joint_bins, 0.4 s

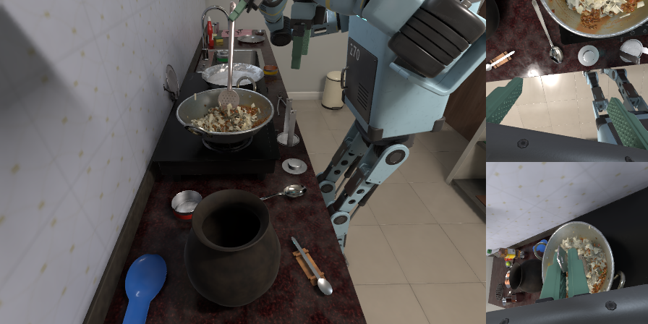R joints 80 18 -36 106 -127 93 -114, 533 -48 1276, 62 50 -60, 13 -82 -55, 5. L joints 123 54 -82 113 -66 109 -136, 361 257 1241, 0 1 -100, -35 -93 -1, 108. Torso joints 510. Base. Camera 520 945 1453, -1 -78 -62, -100 2 -1

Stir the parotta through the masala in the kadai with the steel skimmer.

117 147 140 143 153 151 206 0 128 128 128 128 128 128 128 250 128 128 128 128
